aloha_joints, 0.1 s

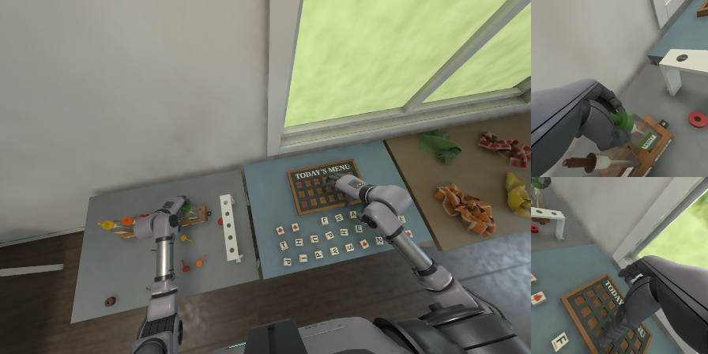R joints -27 42 131 36 -58 1, 350 -330 1091, 0 0 -100, 91 42 0, 96, tips 15 -12 123, 26 105 124, 5 106 125, -16 106 122, -40 102 103. L joints -4 14 94 26 -55 -23, 452 323 950, 0 1 -100, -94 33 1, 29, tips 15 -24 124, 22 -69 125, 5 -69 125, -12 -42 56, -28 -39 51. Torso joints 702. Base. Camera 215 -11 1789, 35 -7 -93, -20 -98 0
[-0.061, 0.241, 1.633, 0.462, -0.967, -0.398, 0.30, 0.015, -0.024, 0.124, 0.022, -0.069, 0.125, 0.005, -0.069, 0.125, -0.012, -0.042, 0.056, -0.028, -0.039, 0.051, -0.479, 0.726, 2.290, 0.620, -1.016, 0.023, 1.00, 0.015, -0.012, 0.123, 0.026, 0.105, 0.124, 0.005, 0.106, 0.125, -0.016, 0.106, 0.122, -0.040, 0.102, 0.103, 0.702, 0.000, 0.000, 0.000]

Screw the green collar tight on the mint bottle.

[0.050, 0.348, 1.519, 0.864, -1.170, -0.960, 0.15, 0.019, -0.063, 0.109, 0.020, -0.049, 0.119, 0.005, -0.049, 0.117, -0.012, -0.042, 0.056, -0.027, -0.039, 0.051, -0.478, 0.727, 2.291, 0.619, -1.017, 0.024, 1.00, 0.015, -0.012, 0.123, 0.026, 0.105, 0.124, 0.005, 0.106, 0.125, -0.016, 0.106, 0.122, -0.040, 0.102, 0.103, 0.702, 0.000, 0.000, 0.000]
